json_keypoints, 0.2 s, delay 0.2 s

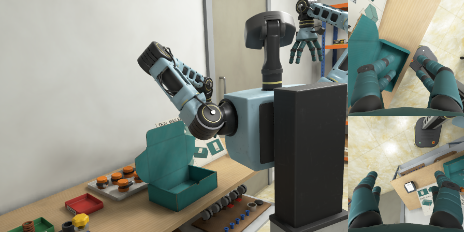R 284 -380 540, 0 0 -100, 0 100 0, 112, tips 19 -66 131, 19 66 131, -19 66 131, -19 -66 131. L 404 52 256, 10 -13 -99, -67 -74 3, 44, tips 19 30 131, 19 -31 132, -19 -31 132, -19 31 132. Base. Camera -727 651 607, 91 -36 -20, -38 -92 -7
{"right": {"points": [284.3, -380.7, 659.9, 284.1, -446.3, 539.8, 283.9, -314.6, 540.1], "thumb": [18.6, -65.8, 131.2], "index": [18.6, 65.7, 131.2], "middle": [-18.6, 65.7, 131.2], "ring": [-18.6, -65.7, 131.2]}, "left": {"points": [392.3, 67.8, 374.4, 382.7, 28.6, 256.9, 425.6, 76.3, 255.0], "thumb": [18.6, 29.6, 131.0], "index": [18.6, -30.8, 131.6], "middle": [-18.6, -30.8, 131.6], "ring": [-18.6, 30.6, 131.5]}, "base": [0.0, 0.0, 0.000]}

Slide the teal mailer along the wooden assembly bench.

{"right": {"points": [284.2, -380.8, 659.8, 284.2, -446.6, 539.8, 284.0, -314.9, 539.9]}, "left": {"points": [360.4, 100.0, 268.9, 346.8, 60.9, 152.5, 397.7, 90.1, 151.5], "thumb": [18.6, 27.8, 131.1], "index": [18.6, -28.1, 130.6], "middle": [-18.6, -28.3, 130.6], "ring": [-18.6, 28.1, 131.0]}, "base": [0.1, -0.1, 0.000]}
